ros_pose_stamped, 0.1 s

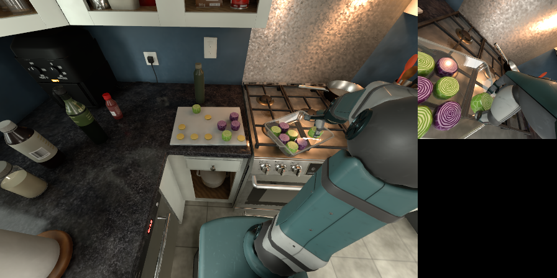R 482 -298 1042, -6 -15 -99, 91 -41 0, 24, tips 14 20 124, 16 73 125, 6 45 64. Base. Head 0 50. Camera 17 173 1539, 64 0 -77, 0 -100 0
pose: {position: {x: 0.4820, y: -0.2977, z: 1.0421}, orientation: {x: 0.836, y: 0.542, z: -0.066, w: 0.045}}
gripper: {position: 0.0236}
thumb: {thumb_x: 0.0145, thumb_y: 0.0201, thumb_z: 0.1244}
index: {index_x: 0.0155, index_y: 0.0728, index_z: 0.1254}
middle: {middle_x: 0.0062, middle_y: 0.0446, middle_z: 0.0644}
base: {forward: 0.0000, left: 0.0000, turn_left: 0.000}
head: {pan: 0.002, tilt: 0.873}

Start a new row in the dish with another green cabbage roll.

pose: {position: {x: 0.4817, y: -0.2975, z: 1.0156}, orientation: {x: 0.836, y: 0.543, z: -0.066, w: 0.044}}
gripper: {position: 0.0087}
thumb: {thumb_x: 0.0146, thumb_y: 0.0257, thumb_z: 0.1236}
index: {index_x: 0.0161, index_y: 0.0667, index_z: 0.1244}
middle: {middle_x: 0.0062, middle_y: 0.0447, middle_z: 0.0644}
